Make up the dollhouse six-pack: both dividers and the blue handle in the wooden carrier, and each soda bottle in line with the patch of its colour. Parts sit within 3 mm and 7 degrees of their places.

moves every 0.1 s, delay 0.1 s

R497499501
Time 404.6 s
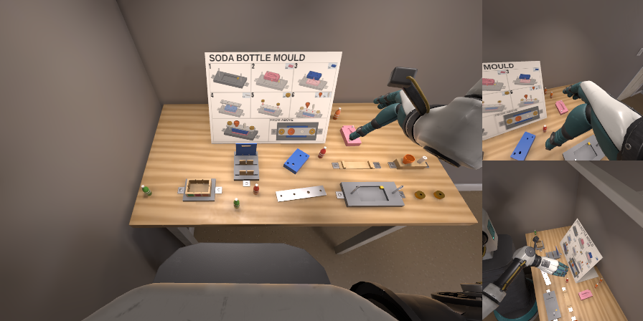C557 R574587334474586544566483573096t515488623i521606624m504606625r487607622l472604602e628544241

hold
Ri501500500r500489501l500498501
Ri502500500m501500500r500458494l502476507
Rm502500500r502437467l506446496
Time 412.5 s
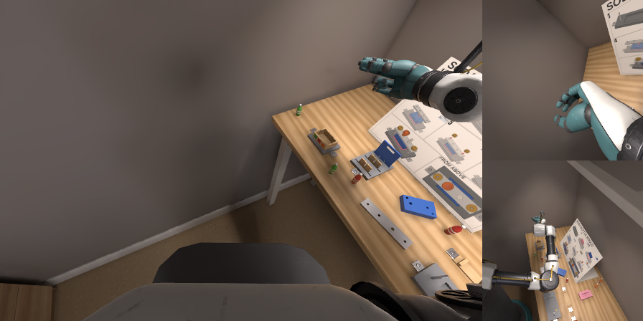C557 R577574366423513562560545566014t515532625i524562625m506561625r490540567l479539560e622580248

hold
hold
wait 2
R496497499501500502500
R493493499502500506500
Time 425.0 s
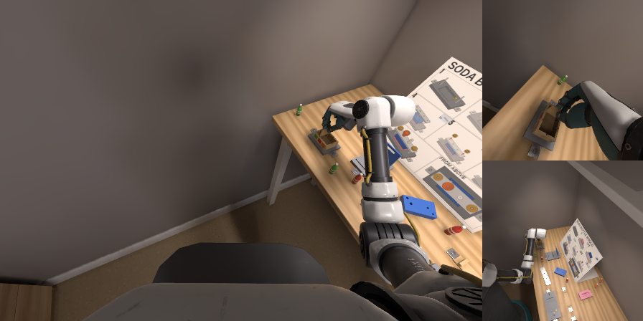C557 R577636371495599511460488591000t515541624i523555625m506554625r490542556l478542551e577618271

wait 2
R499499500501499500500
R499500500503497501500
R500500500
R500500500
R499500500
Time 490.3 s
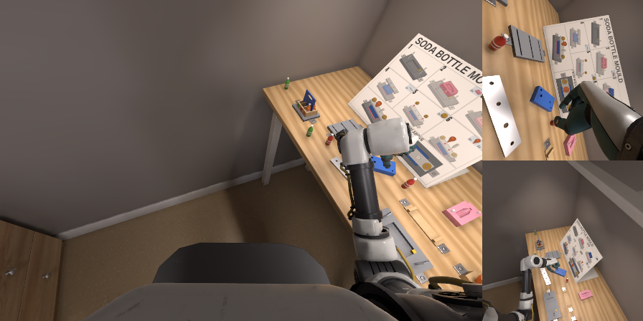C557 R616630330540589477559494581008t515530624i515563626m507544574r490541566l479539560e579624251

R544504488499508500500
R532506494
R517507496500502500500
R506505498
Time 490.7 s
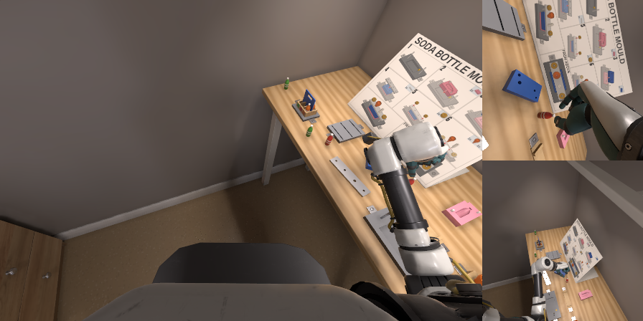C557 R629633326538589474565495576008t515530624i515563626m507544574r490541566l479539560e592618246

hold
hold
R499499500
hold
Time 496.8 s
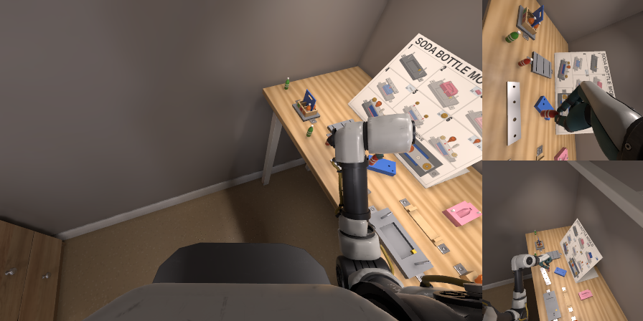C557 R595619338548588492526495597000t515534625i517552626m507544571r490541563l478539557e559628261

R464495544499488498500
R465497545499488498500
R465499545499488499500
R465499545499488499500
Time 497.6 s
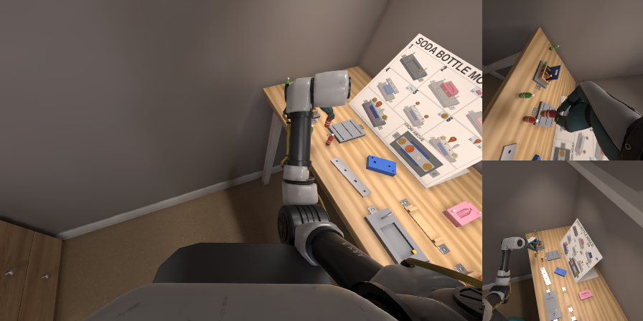C557 R569618375552585504493499600000t515534625i517552626m507544571r490541563l478539557e533616284

R466499544500488499500
R468500545499488499500
R476506547499488499500
R486513547500489499500
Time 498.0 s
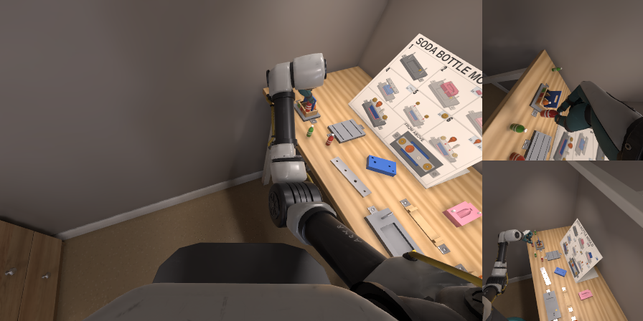C557 R558618391552585510479501598000t515534625i517552626m507544571r490541563l478539557e530609291

R499520541500491499500
R508522532501494499500
R510519518501496500500
R508514507
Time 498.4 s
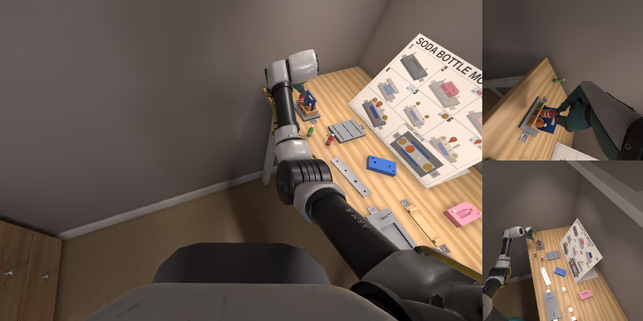C557 R558627407552584516468502595000t515534625i517552626m507544571r490541563l478539557e535599300

R504507501
hold
R500499499
hold
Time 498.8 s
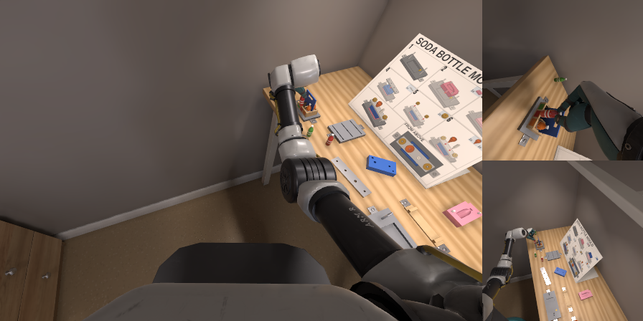C557 R559629408552584517467502594000t515534625i517552626m507544571r490541563l478539557e536599301

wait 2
R499498499
hold
R501500499
R504503499502500502500
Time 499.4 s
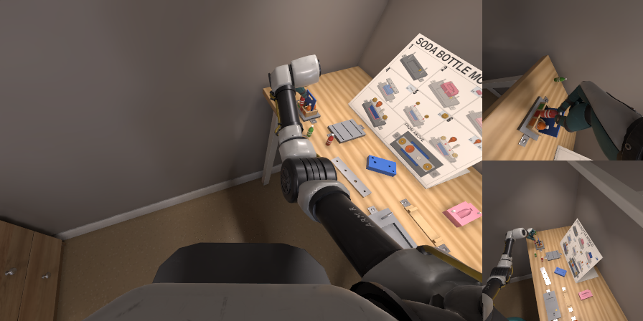C557 R559630408552584517467502595000t515534625i517552626m507544571r490541563l478539557e536599301

R507505500503500502500
R509503501
R510500502
R510498503
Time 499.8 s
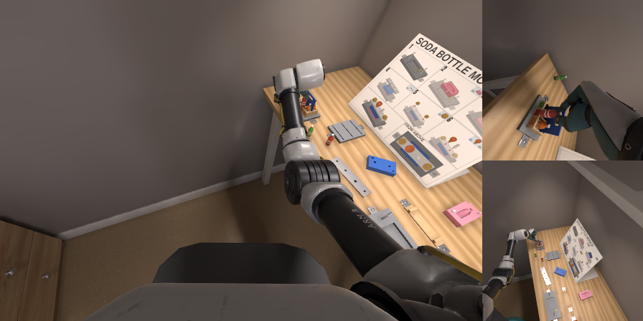C557 R563632409550584519467499595000t515534625i517552626m507544571r490541563l478539557e539600300

R507500502
R503503501
R500507499499500502500
R499509499499500504500
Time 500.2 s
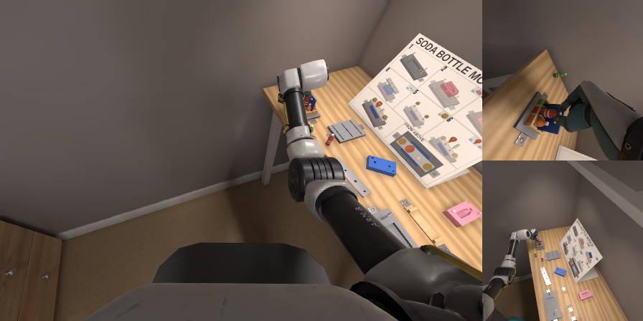C557 R565633410550585518467499595000t515534625i517552626m507544571r490541563l478539557e540600301

R500510499498500506500
R502510500497500507500
R502507500498499506500
R501504499
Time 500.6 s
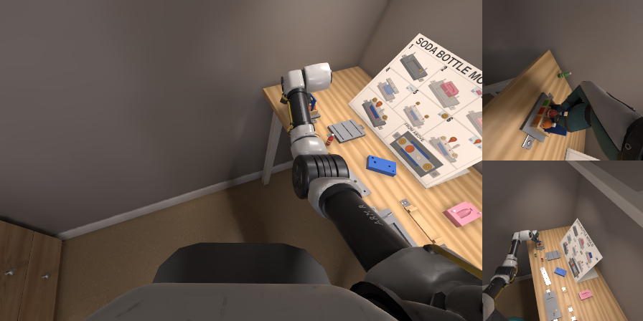C557 R565638410542589516467499594000t515534625i517552626m507544571r490541563l478539557e543598302

R499501499500500501500
hold
hold
hold
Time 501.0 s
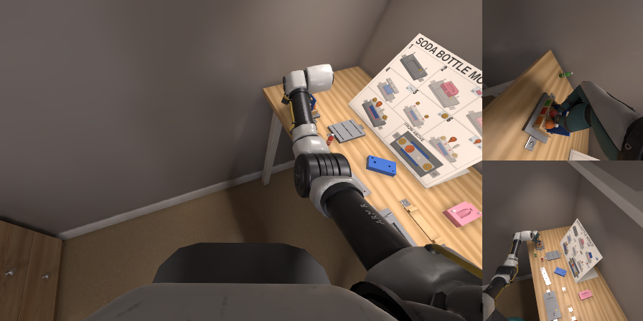C557 R565639410541590516467499594000t515534625i517552626m507544571r490541563l478539557e543598302

hold
hold
R500498498
R500497497
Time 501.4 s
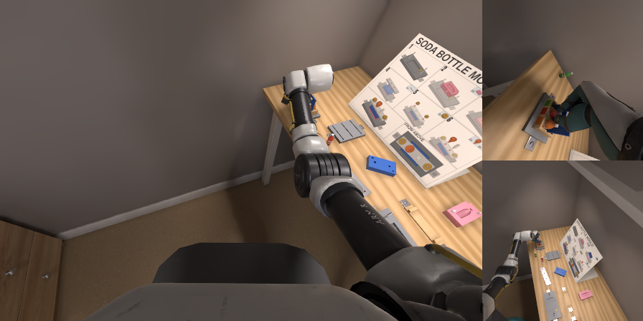C557 R565639410541590516467499594000t515534625i517552626m507544571r490541563l478539557e543598302

hold
hold
hold
Ri500501500m500500499r500500499
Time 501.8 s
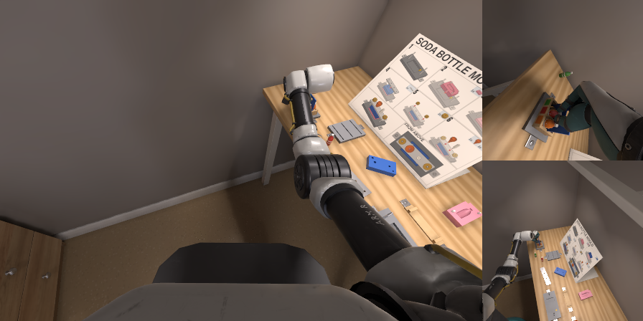C557 R566639410541590516467499594000t515534625i517552626m507544571r490541563l478539557e543598302

R498497500t501502499i500501500
R498497501t500499500m500500501r500500501
R498497501t500498500i500503501m500500501r500500501
Rt500496500i499506501
Rt500495499i498513500m500500501r500500501l500500501
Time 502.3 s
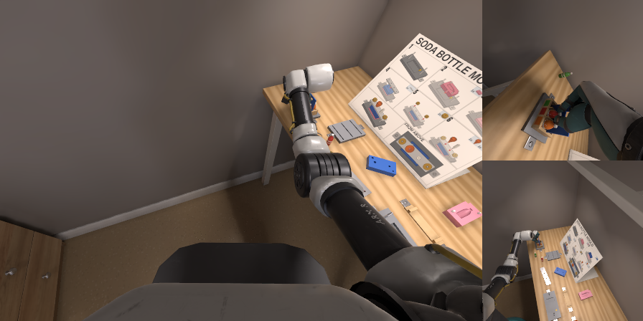C557 R565638410541590516467499594002t515531625i517553626m507544571r490540563l478539557e543598303

Rt500498500i498509500m500500502r500500502l500500502
Rt500501500i499505499m500500503r500500502
Rt500503500i500500499
R499498499t500504499r500500501l501500501
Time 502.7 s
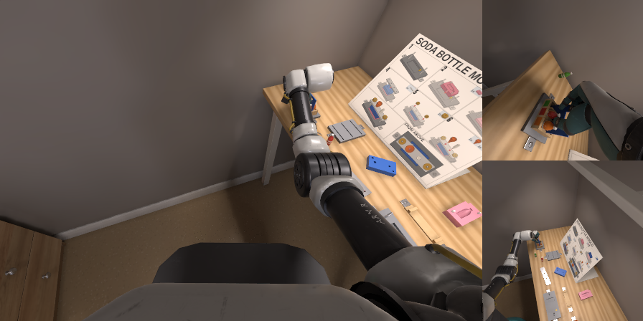C557 R565638410541590516467499594009t515529625i515562626m507544573r490540565l478539558e543598303

Rt500503500
R495490497t500502500
R490479493500501501500t500498500i500503500
R484472481501505503500
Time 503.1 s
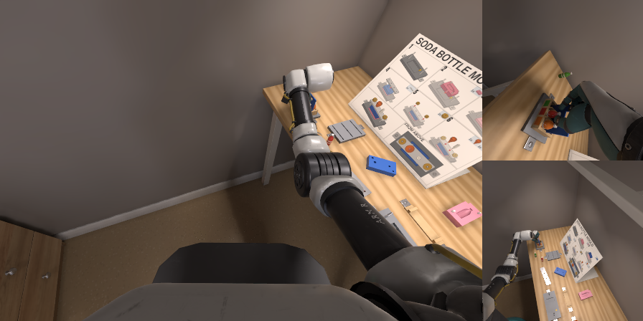C557 R565638410541590515467499594005t515532625i516560625m507544574r490540566l479539559e543598302

R481472466503511505500
R487478453504517508500
R500484446504522511500
R512491444505525513500
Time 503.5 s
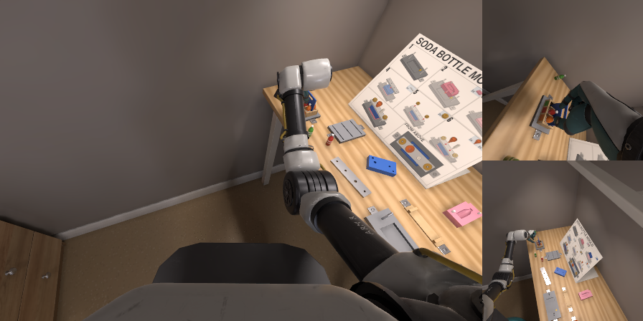C557 R559627396536592513484492598009t515530624i516563625m507544574r490540566l479539559e536610291

R519496443505527513500
R522498444505528513500
R524499444505528513500
R525499445505527513500
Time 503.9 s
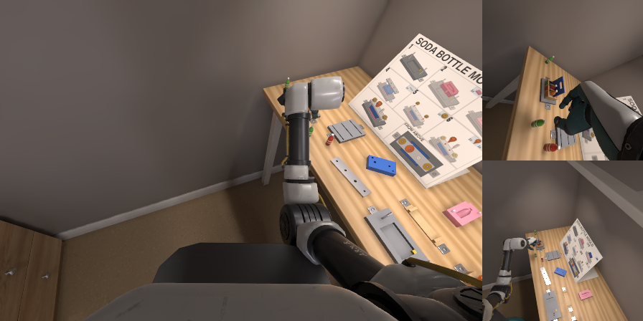C557 R566626375522597510522485596009t515530624i516563625m507544574r490540566l479539559e537621277

R527499445505527513500
R531498452504524512500
R537499463504521510500
R536499477503515507500
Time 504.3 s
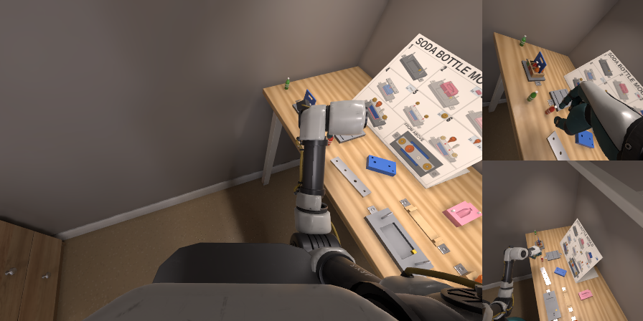C557 R577626355509599512555485582009t515530624i516563625m507544574r490540566l479539559e548628265

R527499487501510504500
R515498494500505502500
R505498498
hold
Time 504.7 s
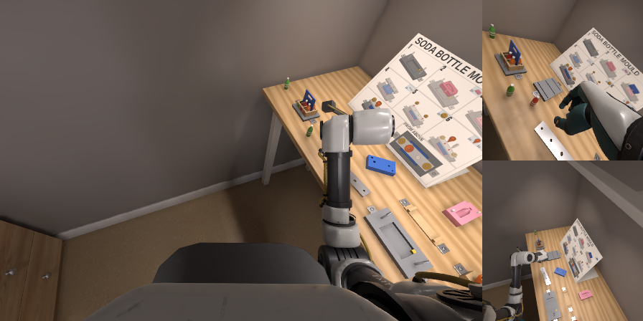C557 R586626350505599513565487575009t515530624i516563625m507544574r490540566l479539559e557628262

hold
hold
hold
hold
R499499500
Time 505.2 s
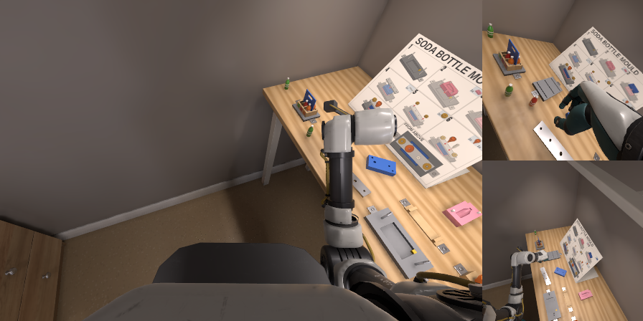C557 R586626350505599513566487574009t515530624i516563625m507544574r490540566l479539559e558628261

R499499501
hold
hold
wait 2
B506500503
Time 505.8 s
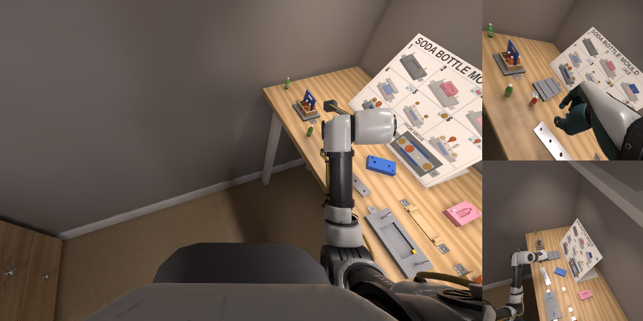C557 R586626351505599513566487574009t515530624i516563625m507544574r490540566l479539559e558628262

B517500509
B528501514
B535501518
B539502521
